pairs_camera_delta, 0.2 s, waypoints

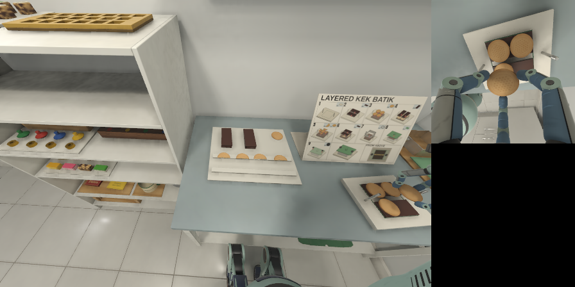R 631 155 461, -2 64 77, 78 49 -39, 56, tips 0 -36 146, 31 18 147, -32 19 146. Base. Camera 1400, 0 -64 -76

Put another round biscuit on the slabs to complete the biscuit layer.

position x=+58 y=+45 z=+32 rotation rx=+0.0 ry=+4.0 rz=+4.0 grip=-14 thumb thumb_x=+0 thumb_y=+3 thumb_z=-1 index index_x=-5 index_y=-2 index_z=-1 middle middle_x=+4 middle_y=-2 middle_z=-1 | base forward=+0 left=+0 turn_left=+0.0
